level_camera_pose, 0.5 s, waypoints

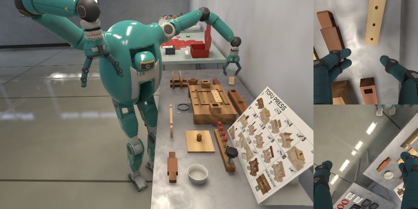R -221 280 695, 0 100 0, 80 -1 60, 126, tips 0 -75 146, 12 74 147, -12 74 147. L 538 574 1397, 0 100 0, 96 0 -28, 55, tips 0 36 145, 12 -35 146, -12 -35 146. Base. Camera 1418, -2 51 86, 100 5 0
R445570424500600500580499560126t500500500i500500500m500500500 L635644599500600500596500472055t500500500i500500500m500500500 B500500500

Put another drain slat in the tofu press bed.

L645655617500600501594500467055
